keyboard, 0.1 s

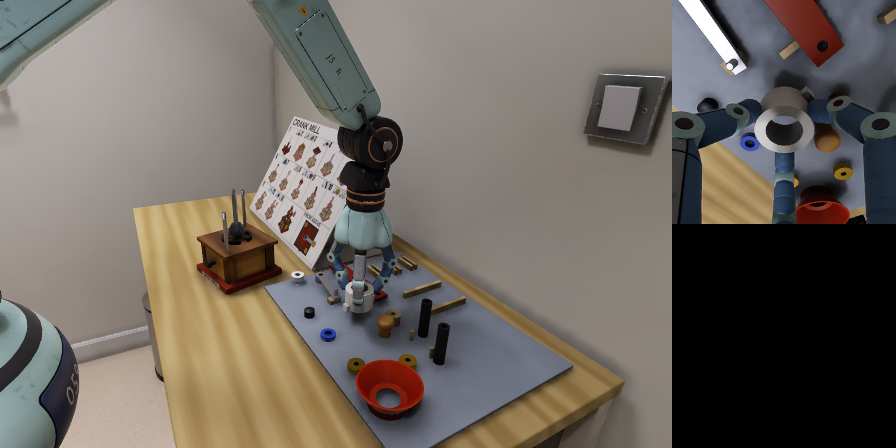R 49 362 585, -1 100 0, 79 1 -61, 42, tips 0 -28 146, 25 15 146, -25 15 146. Base. Camera 428, 1 39 92, 100 -3 0

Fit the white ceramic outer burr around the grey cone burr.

> a7 r11 w4 q4 x14
